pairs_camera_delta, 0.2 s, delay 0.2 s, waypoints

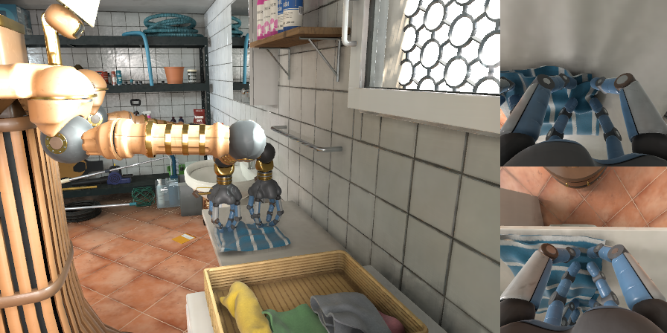R -99 236 1411, -1 97 25, 50 -21 84, 26, tips 0 -23 179, 22 0 179, 0 23 179, -22 0 179. L 60 220 1452, 1 97 25, 50 -22 84, 44, tips 0 32 179, 31 0 179, 0 -32 179, -32 0 179. Base. Camera 611, -1 -97 -25

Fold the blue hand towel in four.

R: position x=+2 y=+6 z=+1 grip=-1 thumb thumb_x=+0 thumb_y=+0 thumb_z=+0 index index_x=+0 index_y=+0 index_z=+0 middle middle_x=+0 middle_y=+0 middle_z=+0 ring ring_x=+0 ring_y=+0 ring_z=+0 | L: position x=+0 y=+4 z=+1 rotation rx=+0.1 ry=+0.0 rz=+0.1 grip=+1 thumb thumb_x=+0 thumb_y=+0 thumb_z=+0 index index_x=+1 index_y=+0 index_z=+0 middle middle_x=+0 middle_y=-1 middle_z=+0 ring ring_x=-1 ring_y=+0 ring_z=+1 | base forward=+0 left=+0 turn_left=+0.0
